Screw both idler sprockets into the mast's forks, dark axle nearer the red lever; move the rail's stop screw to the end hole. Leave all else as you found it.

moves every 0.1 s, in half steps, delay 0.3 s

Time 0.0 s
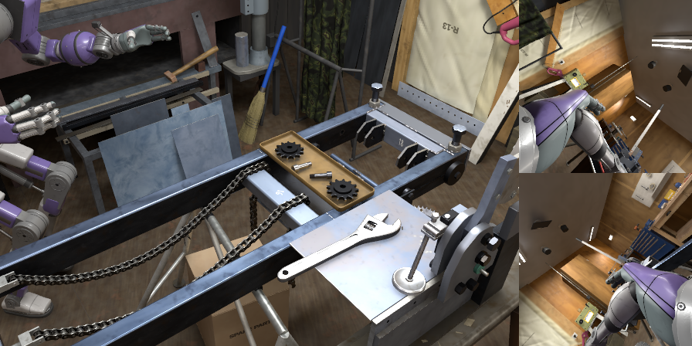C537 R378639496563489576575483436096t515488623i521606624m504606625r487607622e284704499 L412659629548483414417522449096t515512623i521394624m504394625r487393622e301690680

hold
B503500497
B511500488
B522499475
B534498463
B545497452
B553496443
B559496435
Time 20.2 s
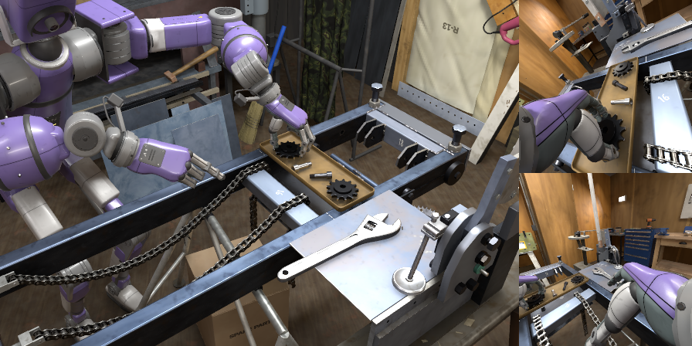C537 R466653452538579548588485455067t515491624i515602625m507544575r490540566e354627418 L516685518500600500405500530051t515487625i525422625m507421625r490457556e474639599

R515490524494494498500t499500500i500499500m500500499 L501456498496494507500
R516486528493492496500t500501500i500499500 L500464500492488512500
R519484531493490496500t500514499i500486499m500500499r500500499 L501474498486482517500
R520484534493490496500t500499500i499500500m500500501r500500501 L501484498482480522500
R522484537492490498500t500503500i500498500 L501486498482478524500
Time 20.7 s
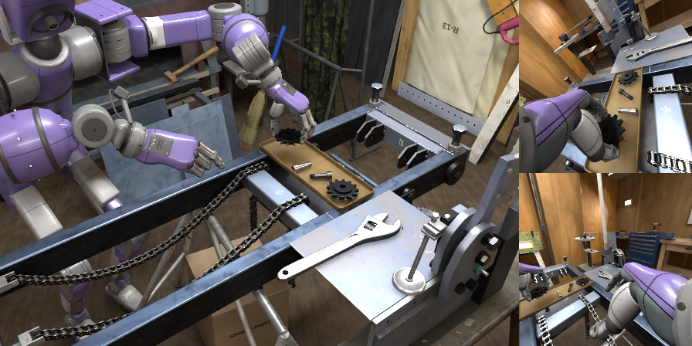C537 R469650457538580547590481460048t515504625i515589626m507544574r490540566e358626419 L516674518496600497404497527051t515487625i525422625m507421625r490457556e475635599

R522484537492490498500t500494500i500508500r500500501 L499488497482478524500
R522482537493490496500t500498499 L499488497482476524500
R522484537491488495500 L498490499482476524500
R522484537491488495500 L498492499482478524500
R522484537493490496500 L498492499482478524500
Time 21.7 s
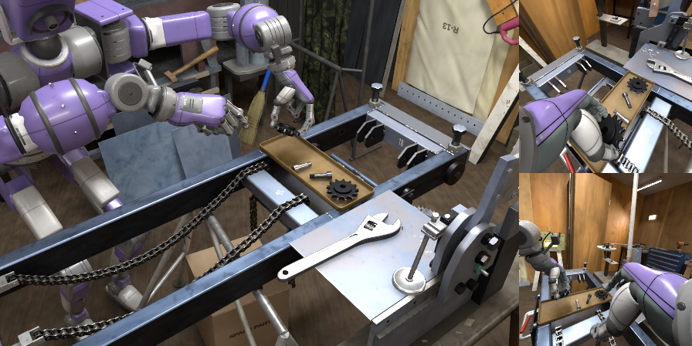C537 R481642476534584542594471482046t515505624i515588626m507544575r490540566e374621426 L514668515465584458409459495051t515487625i525421625m507421625r490457556e474635600

R521490532494492498500 L496490499482476524500e493496515
R520494530495494496500 L496490499482476524500t506455485e494500513
R520496528497496497500 L496494499482478524500e494502513
R521496526496496499500 L496494499482478524500
R521500526 L496492499481478525500
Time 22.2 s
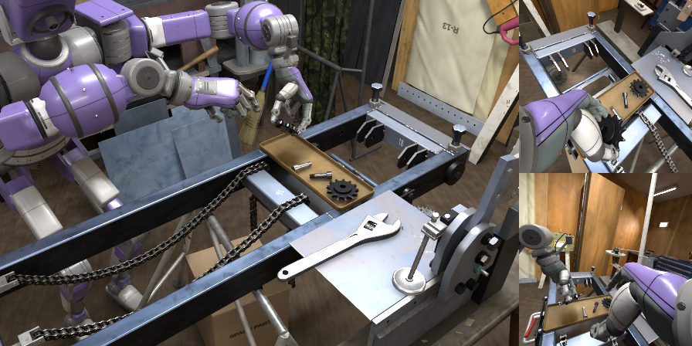C537 R487639485533585540594467492046t515505624i515588626m507544575r490540566e382618431 L513666514460566436422439485050t515487625i525421625m507421625r490457556e473635603

R520502523499498497500 L494492498482478524500
R518504521 L494492498482476524500
R519504519 L494492498482476524500
R518506521 L492492498481478525500
R519506519 L492492498481478525500
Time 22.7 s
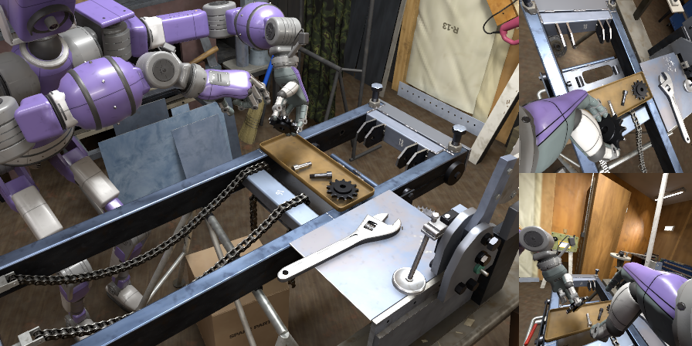C537 R492639491534586539594465495046t515505624i515588626m507544575r490540566e388617436 L512663512463545419441421483050t516487625i525421625m507421625r490457556e471636607

R519506519 L493494496482478524500
R520506517 L495494496482476524500
R517506518 L493492496482478524500
R518504516 L492492498482478524500
R516504516 L492492498482478522500
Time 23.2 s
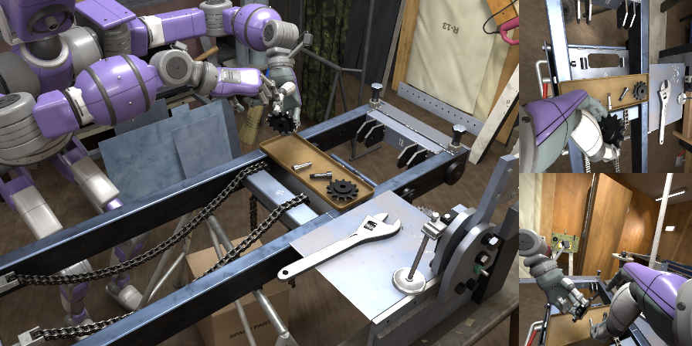C537 R497640496534586539594465495046t515505624i515588626m507544575r490540566e394618440 L511661511474522406465407488050t516487625i525421625m507421625r490457556e468637611

R513504513 L495494496483480520500
R511504512 L495494496486486517500
R510502509 L494496498492490512500
R508502507
R505500504
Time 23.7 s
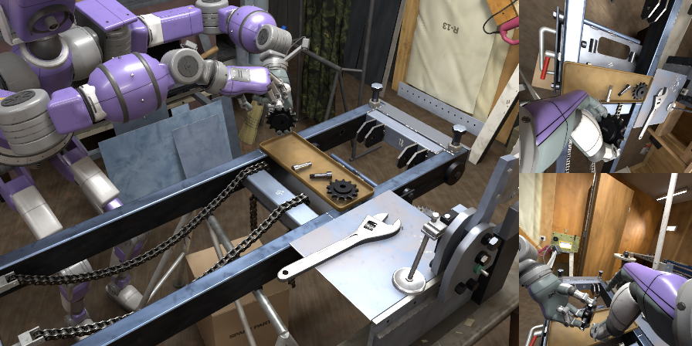C537 R502642500534586539594465495046t515505624i515588626m507544575r490540566e398619445 L510659509491503400486401498050t517487625i525421626m507421625r490457556e465636616

L500500500500500500500
R499500502
hold
hold
L500498500
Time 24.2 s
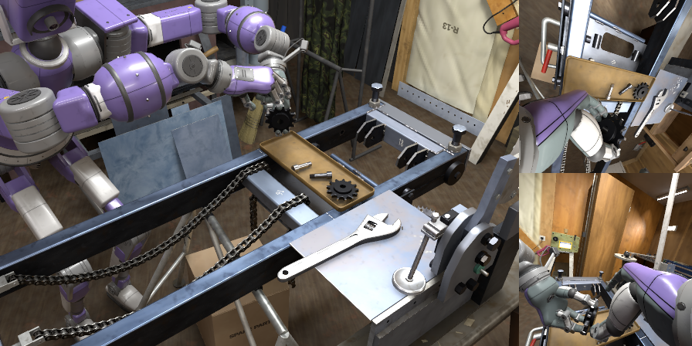C537 R503642502534586539594465495046t515505624i515588626m507544575r490540566e400619447 L510658509495500400489401500050t517487625i525421626m507421625r490457556e464636617

Lt503455485i497525494
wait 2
R503506503
R506514506
R511524510499500502500
R515530513
R514534515
R514532515
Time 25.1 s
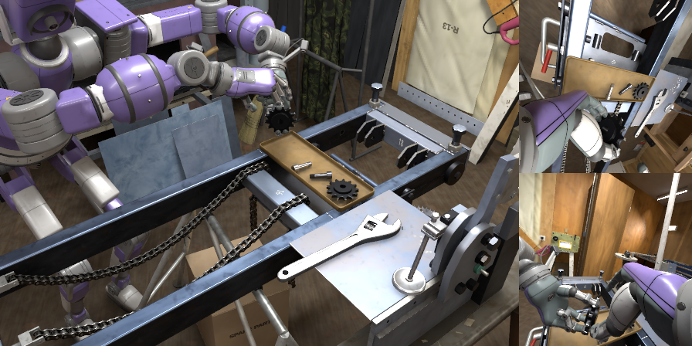C537 R504644503534586539594465495046t515505624i515588626m507544575r490540566e400620447 L510658509494500400489401500050t516486625i524421625m507421625r490457556e464636617

R511528512
R510522509
R506516506
R505510504
R501506503
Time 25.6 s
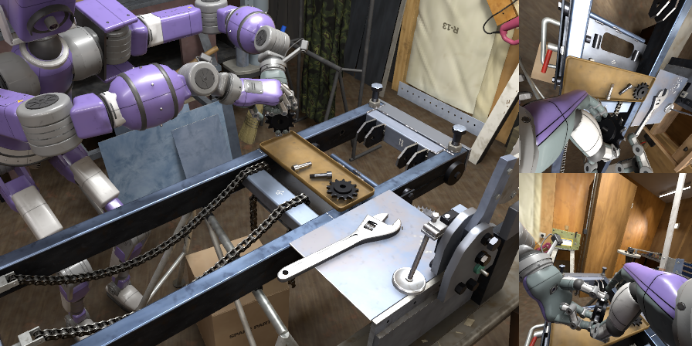C537 R508652506533586539594466495046t515505624i515588626m507544575r490540566e404624451 L510658509494500400489401500050t516486625i524421625m507421625r490457556e464636617

hold
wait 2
Rt500506501i500496500
hold
Rt500501500i500501500
Rt500507500i500494500m500500499r500500499
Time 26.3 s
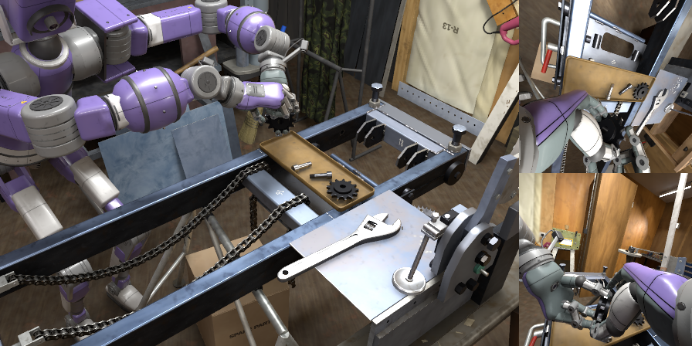C537 R508654507533586539594466495046t515505624i515589626m507544575r490540566e405625452 L510658509494500400489401500050t516486625i524421625m507421625r490457556e464636617

Rt500508499i500493500m500500497r500500497
Rt500507500i500494500
Rt499509499i500493499m500500497r500500497
Rt499510499i500491499m500500497r500500497
Rt500511499i501490499m500500497
Rt500513499i501488499m500500497r500501498
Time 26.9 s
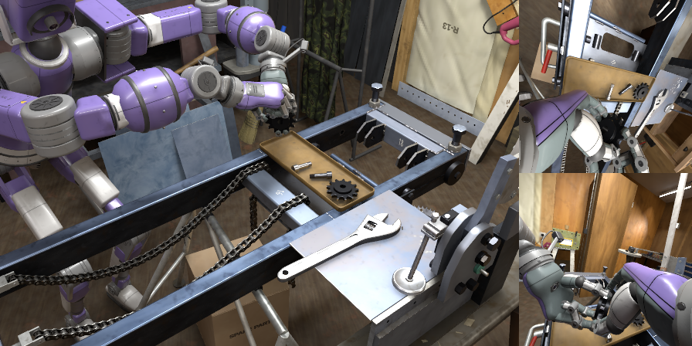C537 R508654507533586539594466495036t516512624i515582626m507544572r490540564e405625452 L510658509495500400489401500050t516486625i524421625m507421625r490457556e464636617

Rt500514499i501486499m500500497r500501498
Rt500515498i501485498 Lt502456485
Rt500517498i501484498m500500498r500501498
hold
Rt500519497i501482498m500500498r500501498
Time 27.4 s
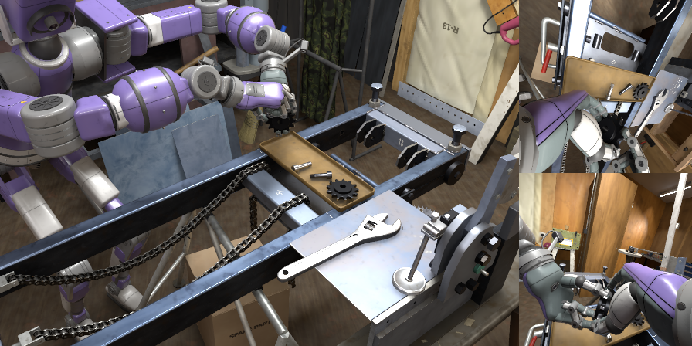C537 R508654507533586539594466495035t516513624i515582625m507544567r490541560e405625452 L510658509494500400490401500050t516486625i524421625m507421625r490457556e464636617

Rt500520497i501481498m500501498 Lt501477496i498513498m499513497
Rt500521496i501479497r500501498 Lt500501500i500501500m500501500
Li500499500m500499500
Lt500502500i500499500m500499500
Lt499502500m500500499
Lt499503500i500499500m500499500
Lt499509499i500494500m500494499r500501504
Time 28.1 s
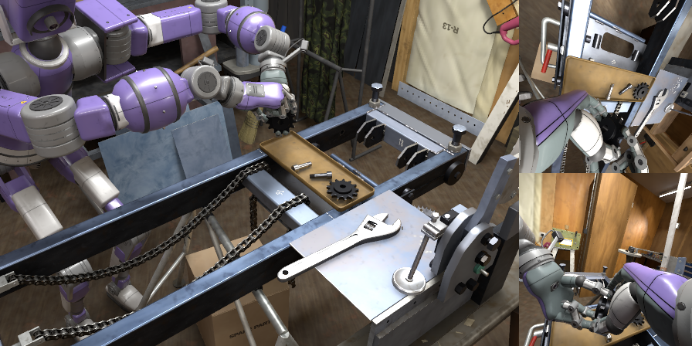C537 R508654507533586539594466495035t516514624i515582625m507545564r490543556e405625452 L510658509494500400490401500056t517488625i524417626m507417626r490457556e464636617

Lt498510499i500491499m500491499r500502506
Lt499505500i499492500r500503507
Lt499499500i499498500m500497500r500501505
Li500503500m500502500r500500504
Li500506500m499504500
hold
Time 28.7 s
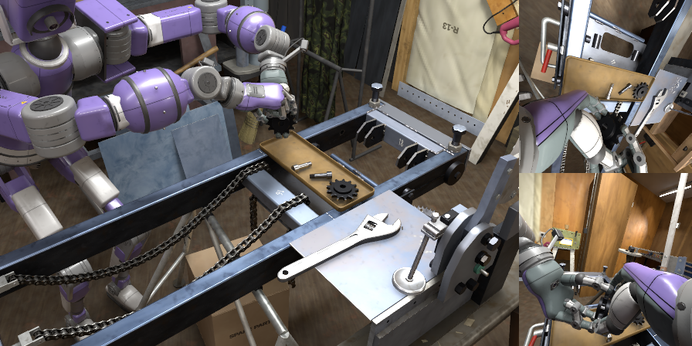C537 R509655507533586539594466495035t515513624i514582625m507545564r490543556e405625452 L510658509494500400489401501075t516498624i524407625m507408625r490459562e464636617

Lm500502500r500500501
L499500504
L500500513
L500500525
L501500536
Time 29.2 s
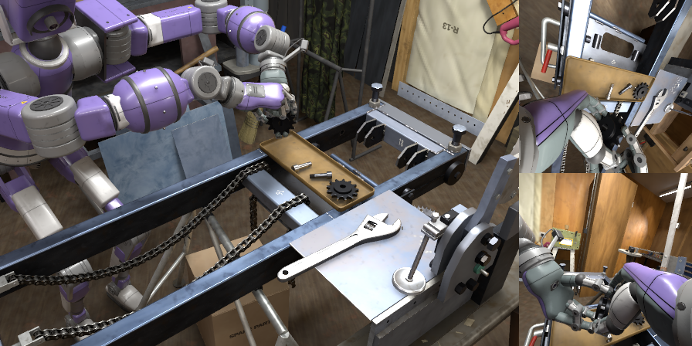C537 R509655507533586539594466495035t515513624i514582625m507545564r490543556e405625452 L510658509494500400489401500068t515495624i524412625m506411625r490460566e464636617

L502500540501504496500
L503498537505508491500
R500496494 L506498527509514484500
R499490485 L509500518511522478500
R495484471 L508500509513526473500
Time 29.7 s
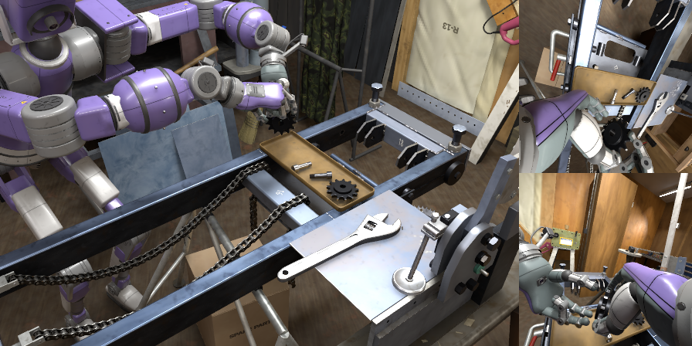C537 R508654507533586539594466495035t515513624i514582625m507545564r490543556e405625452 L510658517493501400487401500068t515495624i524412625m507411625r490460566e460635621

R490480459 L508498502516528470500
R479476447 L509498499518530470500
R465476438 L509500499519532468500
R450482433 L509500499517530468500
R436488433e434494437 L506498500517530468500
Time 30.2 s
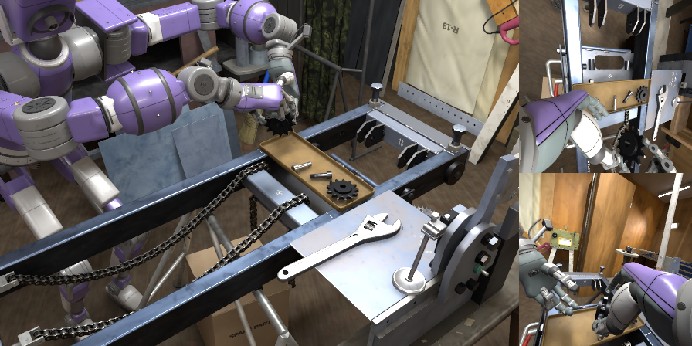C537 R507652500533586539594466495035t514513624i514581625m507545564r490543556e403625449 L511658521473517405465407493068t515495624i524412625m507411625r490460566e462635620

R426490430e426492436 L506498500517530468500e514494482
R424492431e422498441 L507498498516530470500
R421494432t503522497m500500499e419500446 L505498497516530470500
R421494432 L505500497519530468500
R425492433 L505498497517530468500
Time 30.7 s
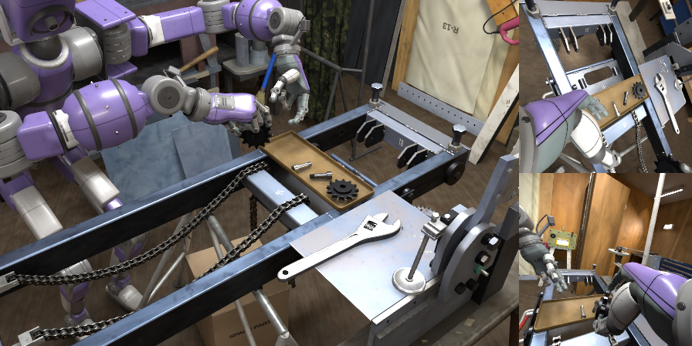C537 R492648482534586538594466495035t514513624i514581625m507545564r490543556e388623434 L513659522457542420437423493068t515495624i524412625m507411625r490460566e466635613

R428494437 L505498497517530468500
R440496447 L505500497517530468500
R457496463 L503500499518528470500
R474496477 L503500499516530470500
L503500497516530470500
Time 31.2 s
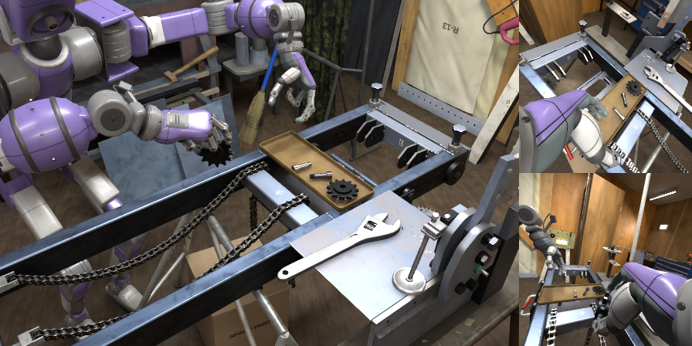C537 R472647465534586539594466495035t515513624i514580625m507545563r490543556e366625422 L514660522453567442417445504068t515495624i524412625m507411625r490460566e470635608

R496498499 L503500497517530468500
L503500499517530468500
L501502498519530468500
L501502498518530470500
L501502498516530470500
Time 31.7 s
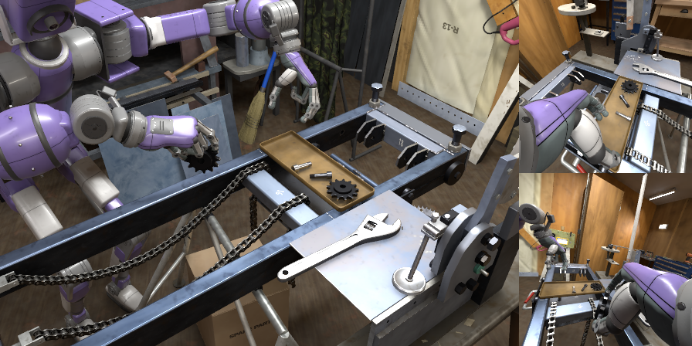C537 R467646461533586539594466495035t515513624i514580625m507545563r490543556e359626419 L516661522463587466407469521068t515495624i524412625m507411625r490460566e472634605

L503502499517530468500
R500498500 L500502500516528470500
L499502497516528471500
L500502500514524477500
L500502500509516484500
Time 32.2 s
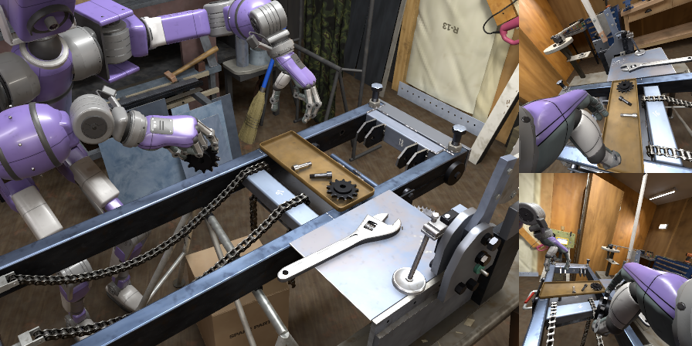C537 R467646461533586539594466495035t515513624i514580625m507545563r490543556e359626419 L517662523484598489411490544068t515495624i524412625m507411625r490460566e472634604

L500500500506510489500
hold
hold
hold
Li500499500m500501500
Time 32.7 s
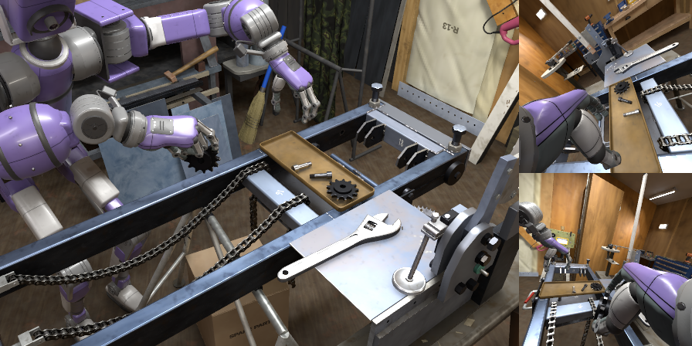C537 R467646461533586539594466495035t515513624i514580625m507545563r490543556e359626419 L517662523500600500418500557068t515495624i524412625m507411625r490460566e472634605

Lt500504501i498494501m499512498
Lt500510501i495488500m498531483
Lt500514499i494486498m499541461
Lt500513498i494489498m501529456
Lm501513470
hold
Li499500500m500501495
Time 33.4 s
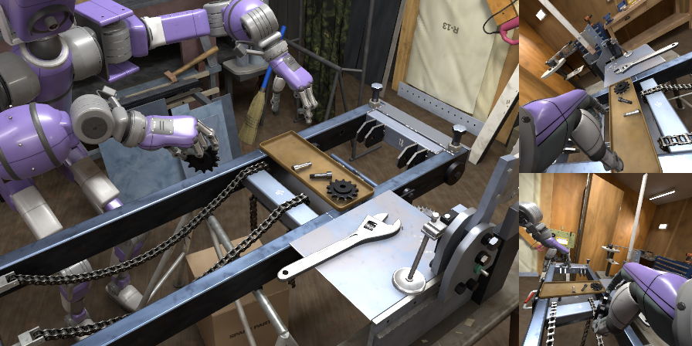C537 R467646461533586539594466495035t515513624i514580625m507545563r490543556e359626419 L517662523500600500418500557067t515504625i519401625m505444606r490460566e472634605

hold
hold
L499502497501502498500t500494502i500511502
L500504494501504498500t500489502
L499506491503504499500t500489501i500511501e504494493
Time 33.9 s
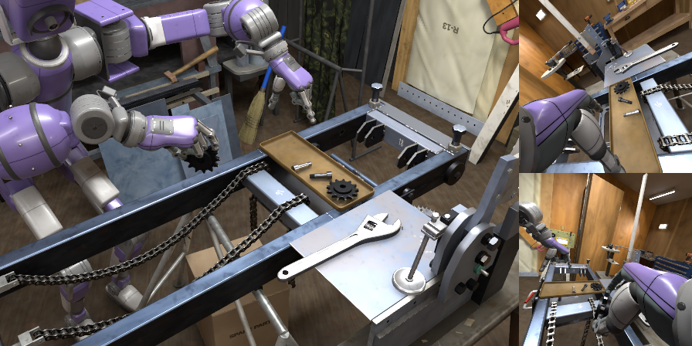C537 R467646461533586539594466495035t515513624i514580625m507545563r490543556e359626419 L517662523500600500418500557072t515513623i515394624m506457575r490460566e472634605

Re500496500 L499508489503506497500t500489500i500511500
L499508485504508495500t500491500i500511500
L500508481504508493500t500489500i500511500
L500510479506510494500t500489500i500511500
L499512477506512494500t500490500i500511500
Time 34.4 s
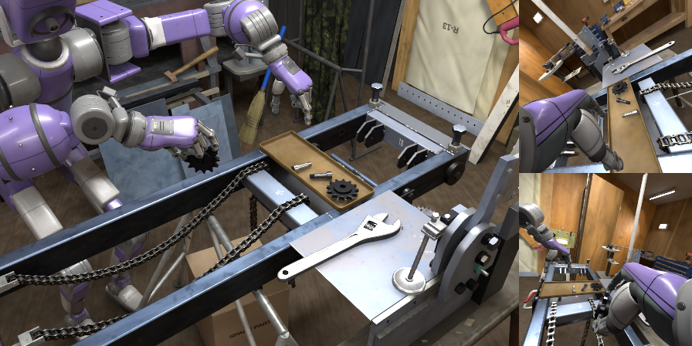C537 R467647461533586539594466495035t515513624i514580625m507545563r490543556e359626419 L517664521502600502420500560052t515500625i515409626m506457574r490460566e472634604

L499514477507512492500t500491500i500512500
L500516475507512492500t500491500i500506500
L498516474507512492500t500491500i500505500
L498514474507512492500t500497499i500507498
L500514475507514492500t501485496i502519495m500500498r500500498
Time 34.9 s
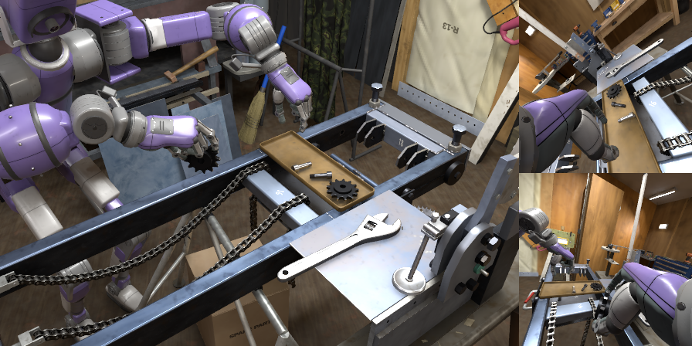C537 R467646461533586539594466495035t515513624i514580625m507545563r490543556e359626419 L518666516508599507426502568028t515485625i515427626m506457574r490460566e474635599

L500514475507514492500t500497500i499500500m500500501r500501500
L500516475507512492500t500492499i500505499m500500499r500500499
L498516474507512492500t499504501i498490502m500500501r500500501
L497514476507512492500t500503501
L499512477506512494500
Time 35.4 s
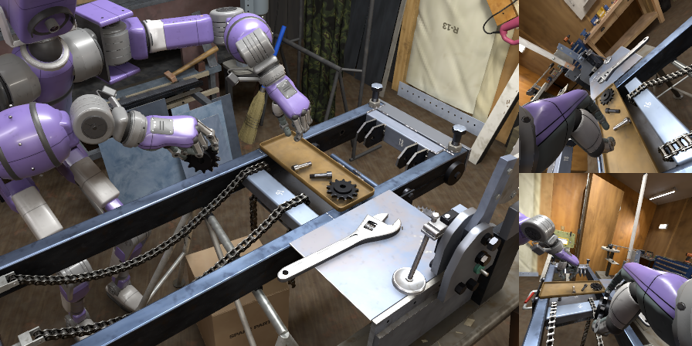C537 R467646461533586539594466495035t515513624i514580625m507545563r490543556e359626419 L518670509517598512435502576006t516470623i516442623m506457573r490460565e477636594

L499512479506510494500i500497501
L500512481506510494500
L499510483504508495500
L500508487503506497500
L499506489503506497500
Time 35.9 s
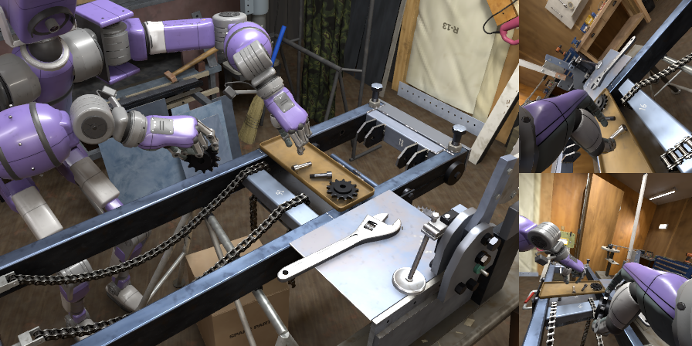C537 R467646461533586539594466495035t515513624i514580625m507545563r490543556e359626419 L518674503525596516444501583015t515474625i515432625m506457574r490460566e478637588

L501504492
L499502497501502498500
L500500500
hold
hold
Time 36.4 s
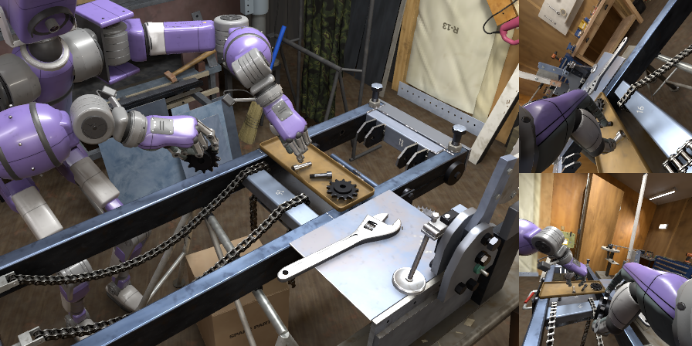C537 R467646461533586539594466495035t515513624i514580625m507545563r490543556e359626419 L518676499529594517449500586015t515474625i515432626m506457574r490460566e479638585

Rt501522496i502481497
hold
hold
L499506502
L499512502
L500518500
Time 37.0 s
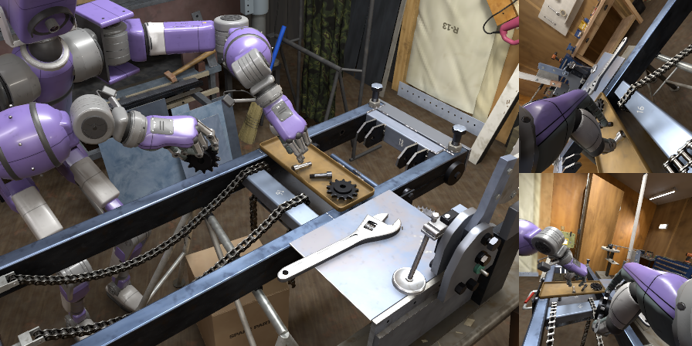C537 R467646461533586539594466495035t515513624i514580625m507545563r490543556e359626419 L518676499529594517449500586015t515474625i515432626m506457574r490460566e479638585

L500524500
L500526500
L499526502
L499522502
L500518500
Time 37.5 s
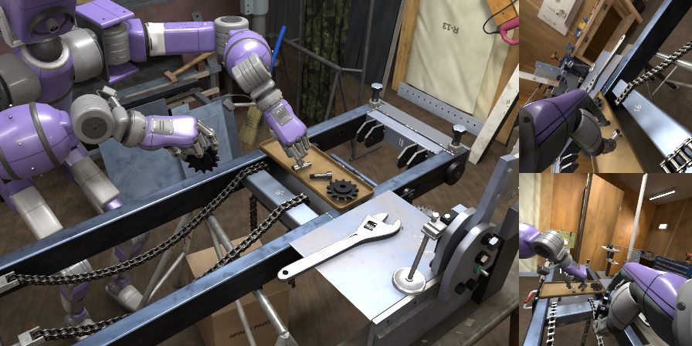C537 R467646461533586539594466495035t514513624i514580625m507545563r490543556e359626419 L518680499529594517449500586015t515474625i515432626m506457574r490460566e479640585

L500514500
L500510500
hold
hold
hold
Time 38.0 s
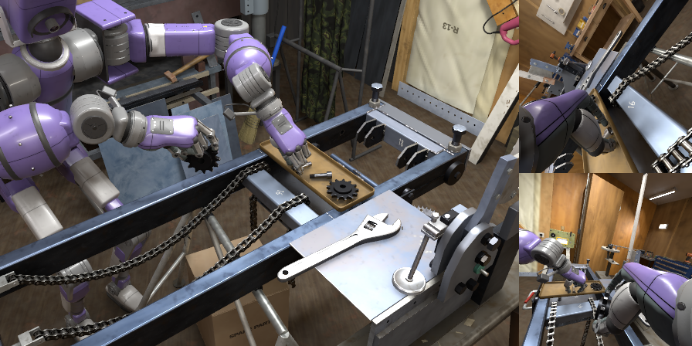C537 R467646461533586539594466495035t514513624i514580625m507545563r490543556e359626419 L518685499529594517449500586015t515474625i515432626m506457574r490460566e479642586

Lt500494500i500507500
hold
Lt500494500i501507500
Lt500495500i501507500
Lt500500499
Lt500494498i501508497r500500499
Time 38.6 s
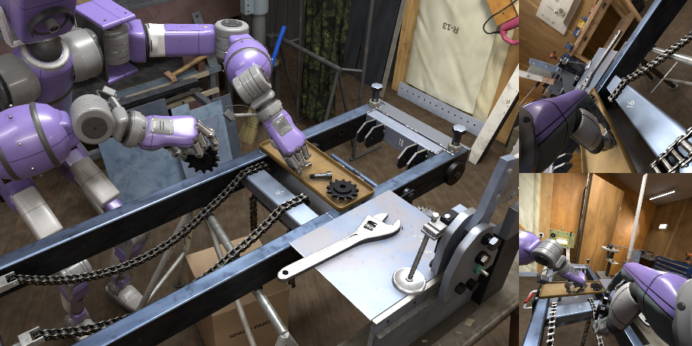C537 R467646461533586539594466495035t514513624i514580625m507545563r490543556e359626419 L518686499529594517449500586007t515469625i515437626m506457574r490460566e479642586

Lt501487496i502514495m500500497r500500497
Lt502480494i503517493
Lt501483495i502513495m500500497r500500497
Lt501490497i501508497m500500497r500500497
Lt501492498i501506498m500500497
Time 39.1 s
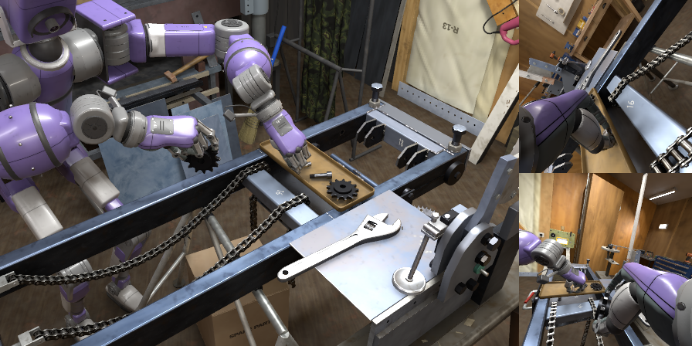C537 R467646461533586539594466495035t514513624i514580625m507545563r490543556e359626419 L518686499529594517449500586005t515469624i516441626m506457572r490460564e479642586

Rt503523496 Li501507498m500500497r500500497
Lm500500497
Lm500500497r500499497
hold
Lm500499497
Lr500499499
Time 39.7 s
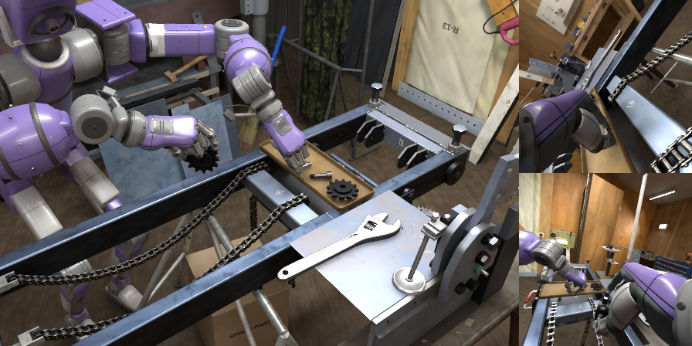C537 R467646461533586539594466495035t515513624i514580625m507545563r490543556e359626419 L518686499529594517449500586005t516468624i516440626m506456568r490460559e479642586

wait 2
L500494500
L499486502
L499478502500504500500e499484504
L501474503500510500500
L503476505500520500500
